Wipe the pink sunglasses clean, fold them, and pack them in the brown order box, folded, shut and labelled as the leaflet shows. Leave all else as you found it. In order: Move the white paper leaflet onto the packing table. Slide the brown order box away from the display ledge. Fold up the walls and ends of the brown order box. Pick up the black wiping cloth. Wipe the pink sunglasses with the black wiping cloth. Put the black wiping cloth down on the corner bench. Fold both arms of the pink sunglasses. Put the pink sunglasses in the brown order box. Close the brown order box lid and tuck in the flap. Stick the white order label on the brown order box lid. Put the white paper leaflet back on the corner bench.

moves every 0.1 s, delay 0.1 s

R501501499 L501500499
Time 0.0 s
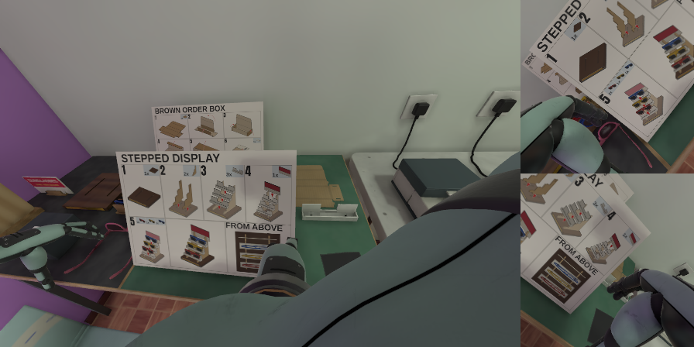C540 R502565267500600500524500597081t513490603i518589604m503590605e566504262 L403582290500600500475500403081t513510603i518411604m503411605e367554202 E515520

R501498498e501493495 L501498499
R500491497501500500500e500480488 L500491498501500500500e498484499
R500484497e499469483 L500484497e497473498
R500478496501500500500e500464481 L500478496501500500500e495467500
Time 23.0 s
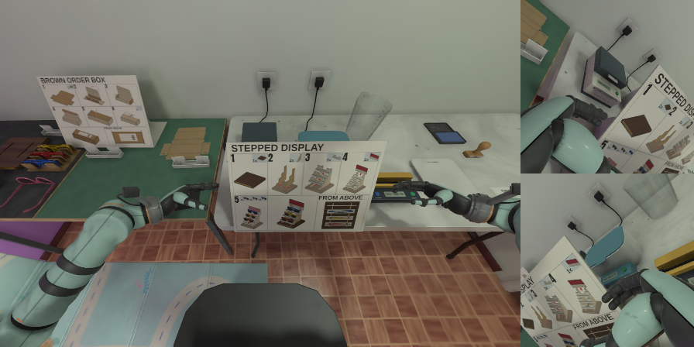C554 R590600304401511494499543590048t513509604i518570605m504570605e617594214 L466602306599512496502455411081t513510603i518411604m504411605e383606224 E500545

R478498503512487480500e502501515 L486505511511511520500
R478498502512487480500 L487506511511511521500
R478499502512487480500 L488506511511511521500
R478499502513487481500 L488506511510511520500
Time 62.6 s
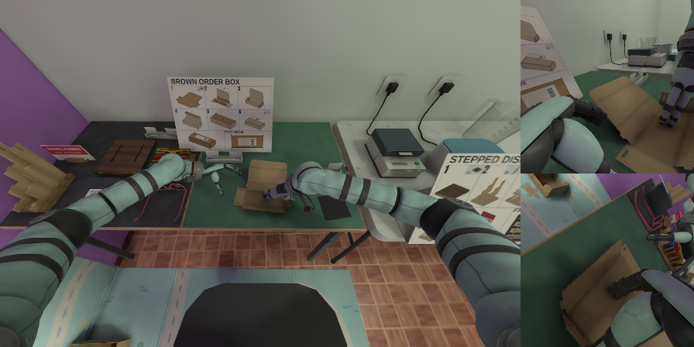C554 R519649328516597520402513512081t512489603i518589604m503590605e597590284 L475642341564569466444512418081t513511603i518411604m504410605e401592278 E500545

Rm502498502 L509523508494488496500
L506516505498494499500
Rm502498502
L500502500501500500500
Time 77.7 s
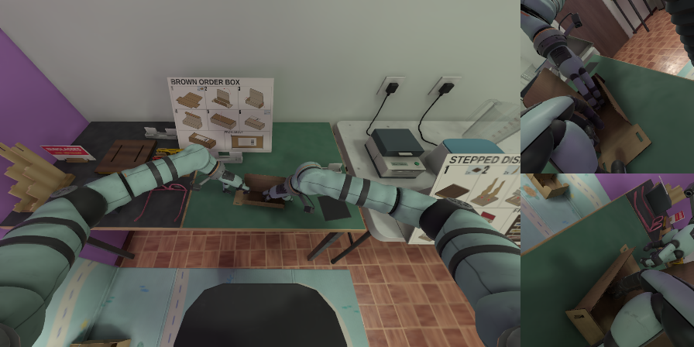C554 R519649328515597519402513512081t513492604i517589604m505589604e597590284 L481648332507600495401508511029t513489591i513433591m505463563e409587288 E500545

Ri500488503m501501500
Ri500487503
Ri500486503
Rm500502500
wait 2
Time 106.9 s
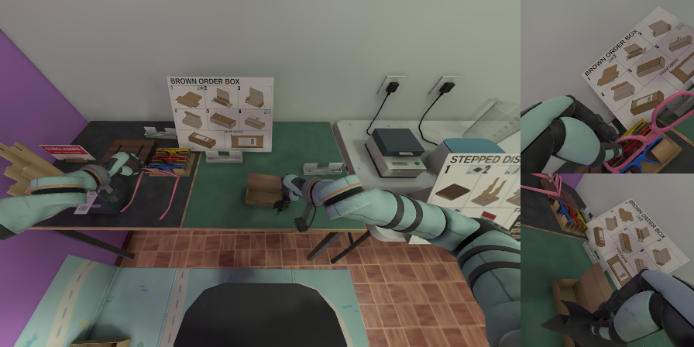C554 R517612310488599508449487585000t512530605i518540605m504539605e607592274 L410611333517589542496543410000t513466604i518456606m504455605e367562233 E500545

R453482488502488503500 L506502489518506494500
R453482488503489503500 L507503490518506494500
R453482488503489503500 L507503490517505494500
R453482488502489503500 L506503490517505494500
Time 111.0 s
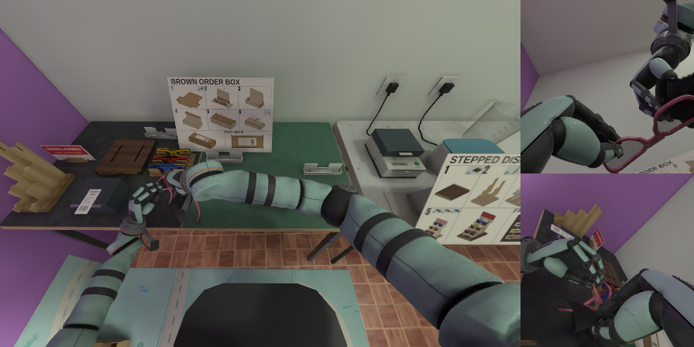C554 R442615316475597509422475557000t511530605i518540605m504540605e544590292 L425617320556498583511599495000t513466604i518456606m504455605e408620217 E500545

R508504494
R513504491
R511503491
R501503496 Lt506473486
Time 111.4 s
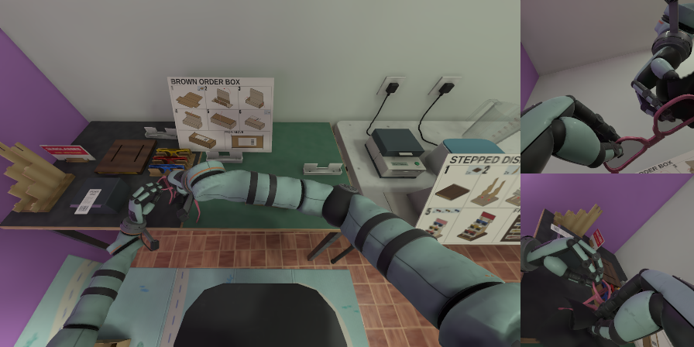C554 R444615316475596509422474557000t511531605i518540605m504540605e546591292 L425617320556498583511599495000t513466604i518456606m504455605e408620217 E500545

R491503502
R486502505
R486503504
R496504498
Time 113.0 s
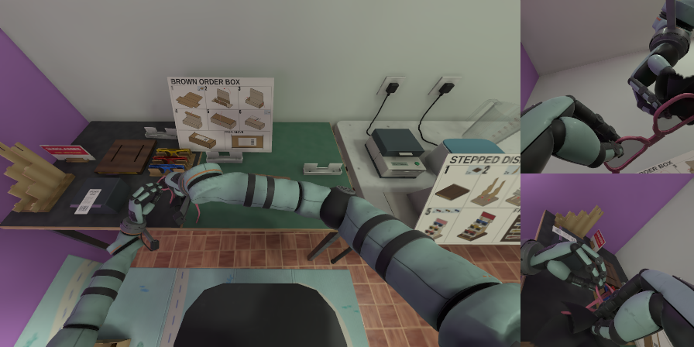C554 R442615314475596509422475557000t511531605i518540605m504540605e545592291 L425617320556498583511599495000t513466605i518456606m504455605e408620217 E500545

R513467494
R521468487
R531477479
R536483476
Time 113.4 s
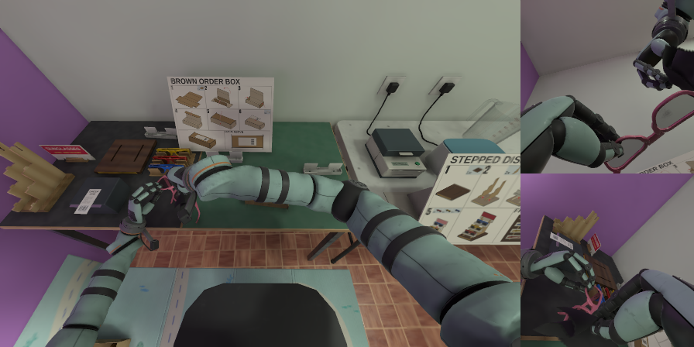C554 R451604310475596509422474557000t511531605i518540605m504540605e551589294 L425617320556498583511599495000t514466604i518456606m504455605e409620217 E500545

R535487477
R522493485
hold
hold
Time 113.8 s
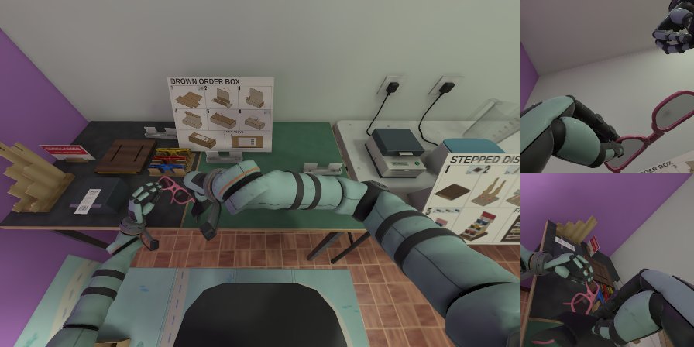C554 R463598302475596510422474557000t511531605i518540605m504540605e561590294 L425617320556498583511599495000t514466604i518456606m504455605e408620217 E500545

hold
hold
hold
R501501498
hold
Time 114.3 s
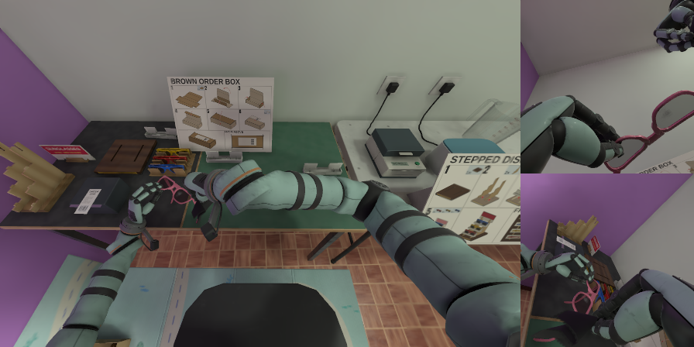C554 R464598302475596509422475557000t511531605i518540605m504540605e561590294 L425617320556498583511599495000t514466604i518456606m504455605e408620217 E500545

hold
hold
R490509506503500506500
R480517512506501512500
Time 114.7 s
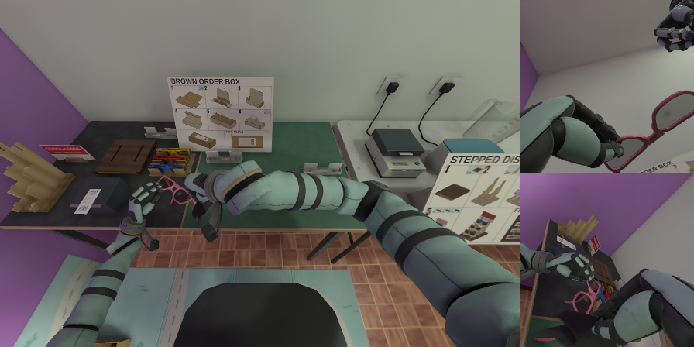C554 R463598302474596510422473557000t511531605i518540605m504540605e561590294 L425617320556498583511599495000t514466604i518456606m504455605e408620217 E500545

R478524512506501511500e496519487
R479528510505501508500e494514489
R480525510503501505500
R480519511
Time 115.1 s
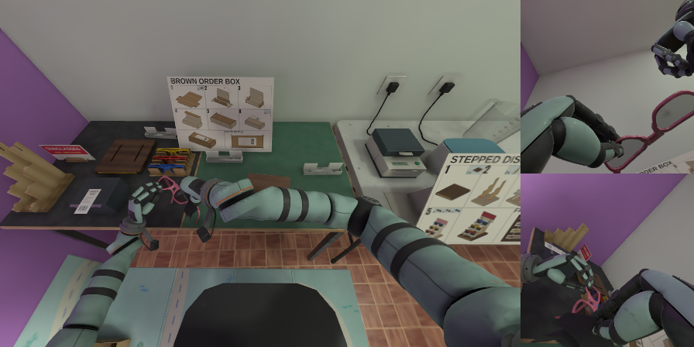C554 R455607307462591516427460556000t511531605i518540605m504540605e560598289 L425617320556498583511599495000t514466604i518456606m504455605e408620217 E500545

R480513512
R480508512
R482506511
R485505510
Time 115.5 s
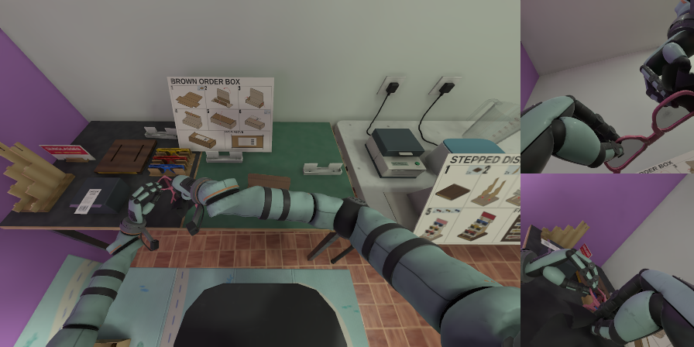C554 R445613313461590517428458556000t511531605i518540605m504540605e553598288 L425617320556498583511599495000t513466604i518456606m504455605e408620217 E500545

R487505508
R490506506
R497506501
R503506496
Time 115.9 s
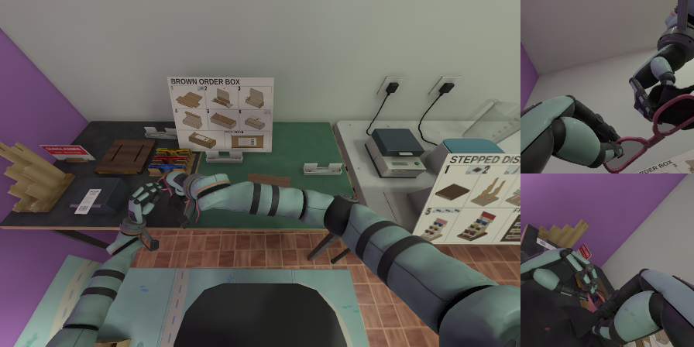C554 R440614316460590517428458555000t511531605i518540605m504540605e547596289 L425617320555498583511599495000t513466605i518457606m504455605e408620217 E500545

R506506494
R507506495 L500500500
R502505500i499491496
R496505505
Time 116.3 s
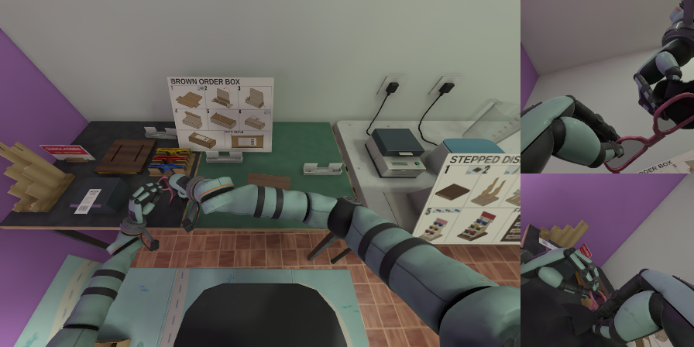C554 R442614315460590517428457555000t511532604i518541605m504541605e549598288 L425617320556498583511599495000t513466605i518457606m504455605e408620217 E500545

R493505507
R494505507
R499505502
R504505495
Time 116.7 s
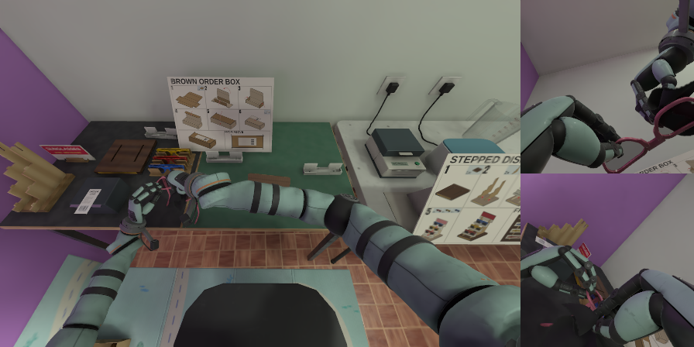C554 R441614318460590517428458555000t511532604i519542605m504541605e548596289 L425617320555498583511599495000t513466605i518456606m504455605e408620217 E500545

R507505492
R506504493
R500504497
R493504500
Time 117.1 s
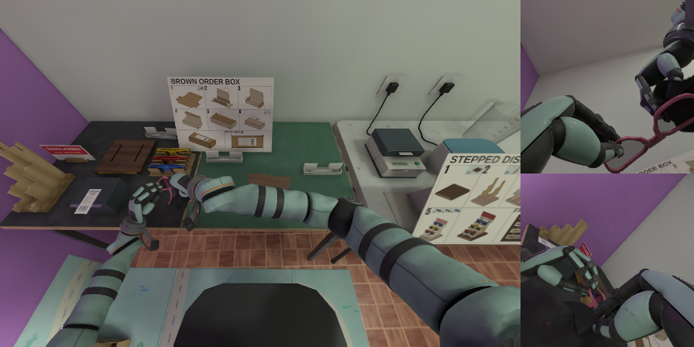C554 R443615315460590517428458555000t511533604i519542605m504541605e550598288 L425617320556498583511599495000t513466605i518457606m504455605e408620217 E500545

R490504502
R490504502
R496504498e497497502
R502505494
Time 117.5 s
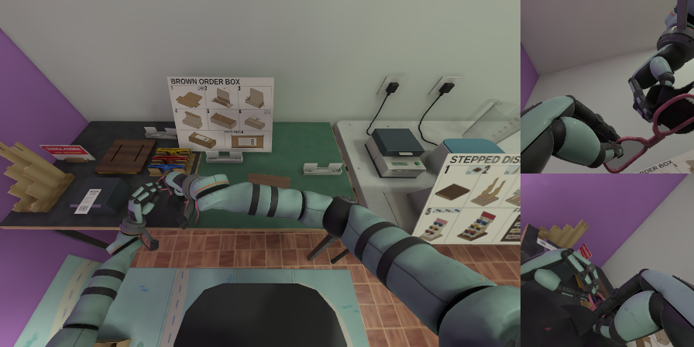C554 R439614316460590517428458555000t511533604i519542605m504541605e547596288 L425617320555498583511599495000t513466605i518457606m504455605e408620217 E500545

R506505492
R506504492
R500504497
R495504503
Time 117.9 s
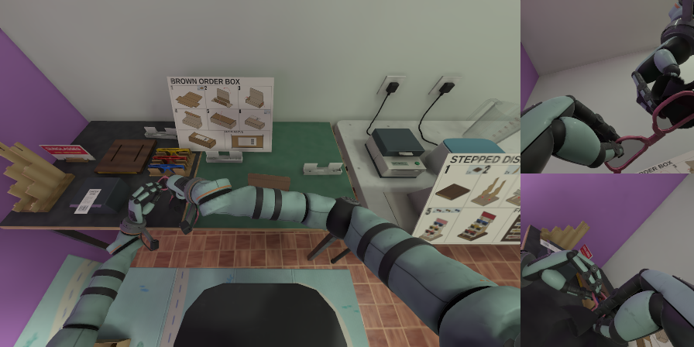C554 R441614313460590518428457555000t511533604i519542605m504541606e549598288 L425617320556498583511599495000t513466605i518457606m504455605e408620217 E500545

R493505506
R493505505
R499505502
R505505498
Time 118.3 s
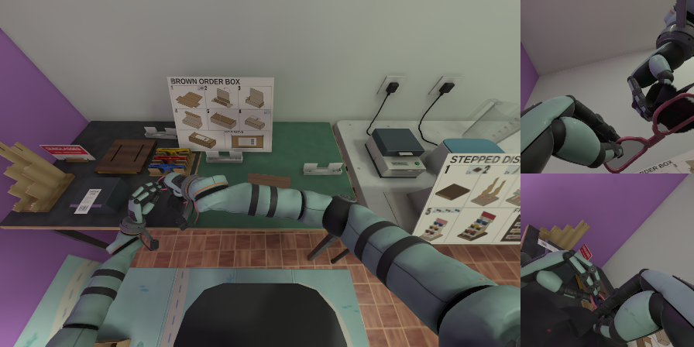C554 R439614315460590517428458555000t511533604i519542605m504541606e547596289 L425617320555498583511599495000t513466605i518457606m504455605e408620217 E500545

R508505496
R510502495
R512486495
R515469494499500499500
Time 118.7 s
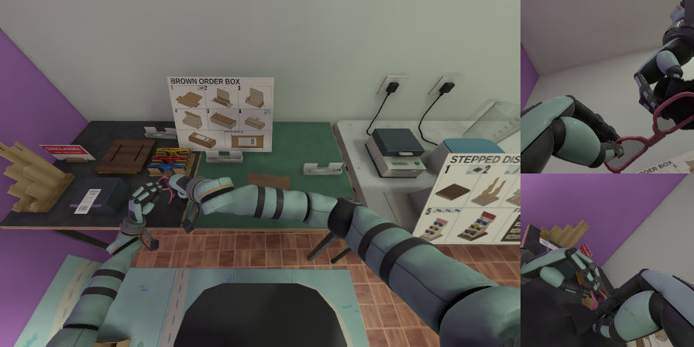C554 R442614314460590517428458555000t511533604i519542605m504541606e550598288 L425617320556498583511599495000t513466605i518456606m504455605e408620217 E500545

R523468487497499496500e514484514
R531476480495499493500e518484513
R535483476494499491500
R534487477494499491500
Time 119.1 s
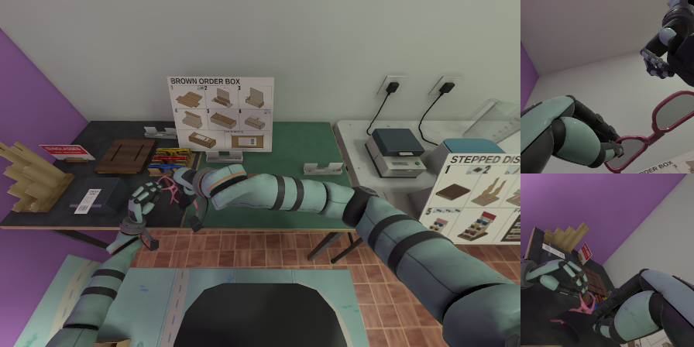C554 R453602309465593513426464557000t511533604i519542605m504541606e556593292 L425617320556498583511599495000t514466604i518456606m504455605e408620217 E500545

R521493485496499494500
R507498494498499497500
hold
R500501500500500499500
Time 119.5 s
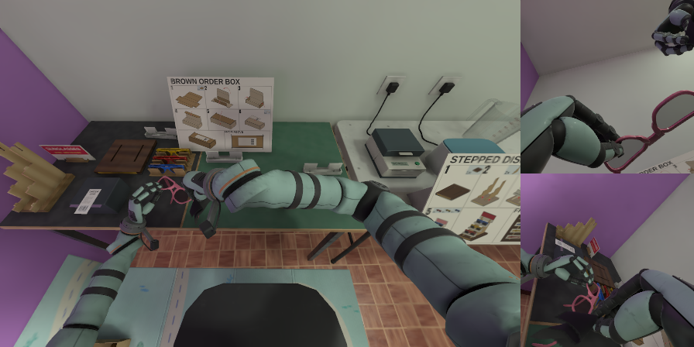C554 R462598303473596508423473557000t511533604i519542605m504541606e561590294 L425617320556498583511599495000t514466604i518456606m504455605e408620217 E500545

hold
R500501499
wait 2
R514506502499503499500
R534512505498508498500
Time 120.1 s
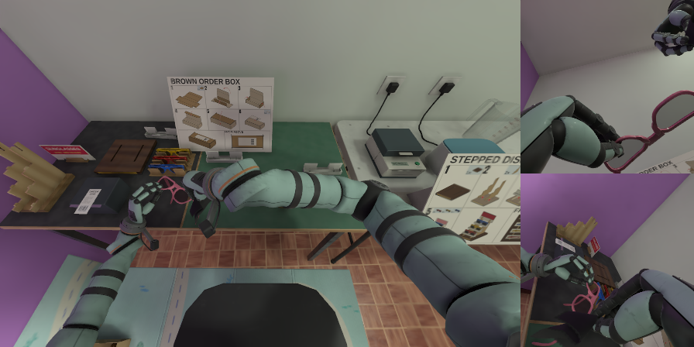C554 R462598303473596507422474557000t511533604i519542605m504541606e561590295 L425617320556498583511599495000t514466604i518456606m504455605e408620217 E500545

R545515507498510498500 L501485500
R547516508498510497500 L502463500500501500500
R547515507498510496500 L512458502500505499500
R547515507498511496500 L525463506500509499500
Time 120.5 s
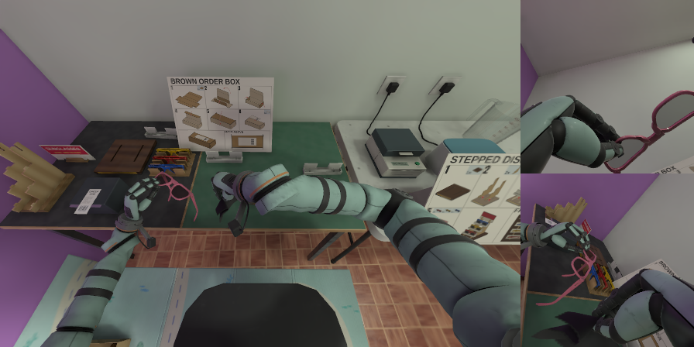C554 R477603305476597508429477567000t512533604i519542605m504541606e576594290 L425612320556498583511599495000t514466604i518456606m504455605e406618215 E500545

R546516508497511497500 L535470511501513499500e493498520
R546517509497511497500 L541477513501516499500e495499528
R547517509498510496500 L544480513500516500500
R547516508498510496500 L544481513500516500500
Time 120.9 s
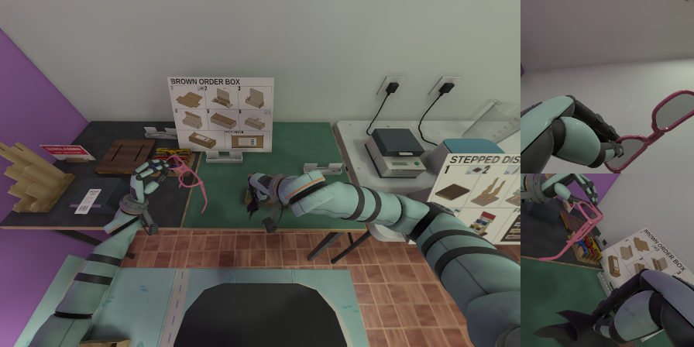C554 R498609309482598507440483578000t512533604i519542605m504541606e593595283 L438596324568497573511599494000t514466604i518456606m504455605e403617223 E500545

R546515507498511497500 L543480513501517499500
R546515508498511497500 L543480513501517499500
R546516508497511496500 L544481514500517500500
R546516508497510496500 L543481514500517500500
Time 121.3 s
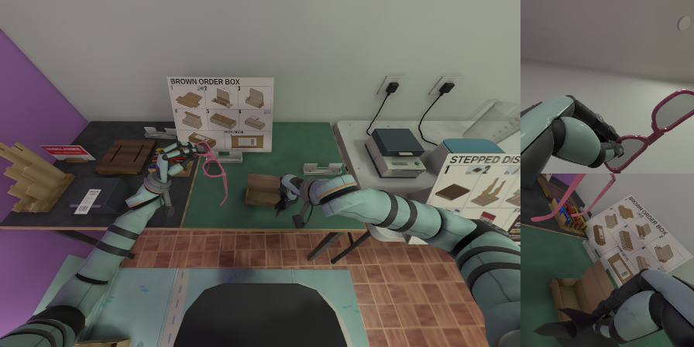C554 R522617314488599506454489588000t512533604i519542605m504541606e608592272 L461586330586496551510599491000t514466604i518456606m504455605e403616239 E500545

R546516508498510497500 L543480514500516500500
R546516507498511497500 L543481514500516500500
R546515507498511496500 L535495511500513500500
R545515508498510496500e519481483 L523514507500509500500
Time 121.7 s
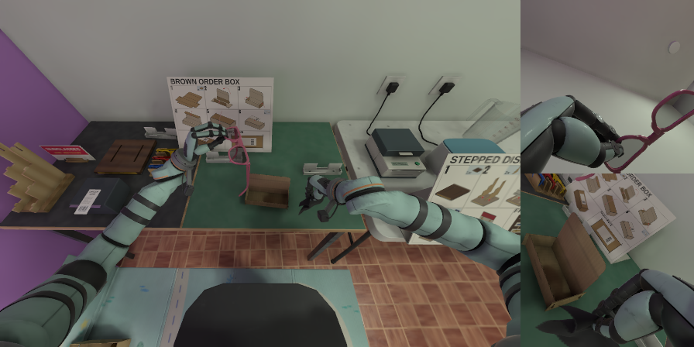C554 R543624317493600504468495595000t512533604i519542605m504541606e620587261 L480577336596495528508599489000t514466604i518456606m504455605e407611260 E500545

R544515508498510497500e516481485 L511516503
R544516508498510497500 L503508500500502500500
R535520505498508497500 L500502499
R523525503499506498500
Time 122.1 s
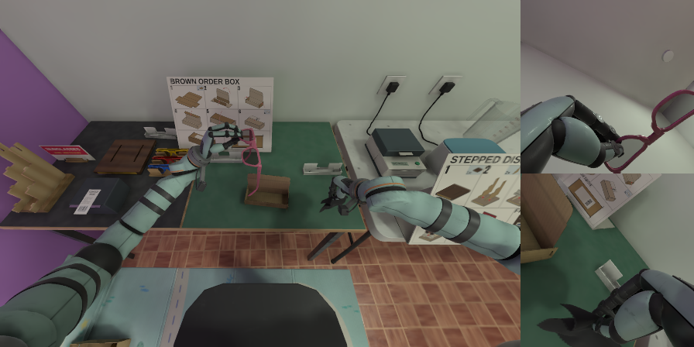C554 R563631321498600501483499599000t512533604i519542605m504541606e627580253 L487581338598495519507599489000t514466604i518456606m504455605e412610265 E500545

R512528502
R504528500500501499500
R501527499
R499526499
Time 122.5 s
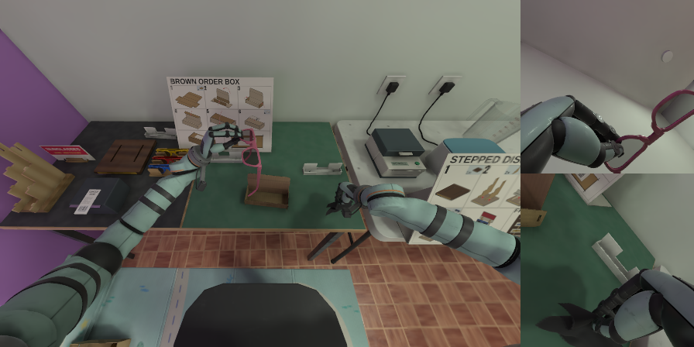C554 R570642322500600499489501599000t512533604i519542605m504541606e626584250 L487581338598495519507599489000t514466604i518456606m504455605e412610266 E500545

R499518499
hold
hold
R499501499
